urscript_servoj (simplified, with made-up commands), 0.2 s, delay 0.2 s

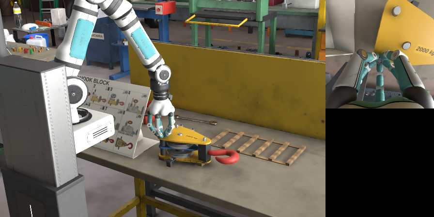R joints 26 14 136 0 30 103, 381 -156 113, 0 0 -100, -62 -78 0, 14, tips 0 -16 145, 14 -5 145, 8 12 145, -9 12 145, -16 -5 145. Torso joints 697. Base. Camera -907 -1144 833, 74 57 -35, 59 -80 -4
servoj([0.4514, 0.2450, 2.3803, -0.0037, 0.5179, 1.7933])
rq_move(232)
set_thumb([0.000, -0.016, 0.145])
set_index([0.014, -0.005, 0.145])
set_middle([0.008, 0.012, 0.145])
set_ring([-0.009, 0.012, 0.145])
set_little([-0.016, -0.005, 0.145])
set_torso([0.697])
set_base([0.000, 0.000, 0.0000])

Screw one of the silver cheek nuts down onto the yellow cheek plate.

servoj([0.4523, 0.2386, 2.3853, 0.0017, 0.5138, 2.6435])
rq_move(254)
set_thumb([0.000, -0.005, 0.139])
set_index([0.000, -0.001, 0.137])
set_middle([0.000, 0.000, 0.137])
set_ring([-0.003, -0.003, 0.136])
set_little([0.000, -0.004, 0.136])
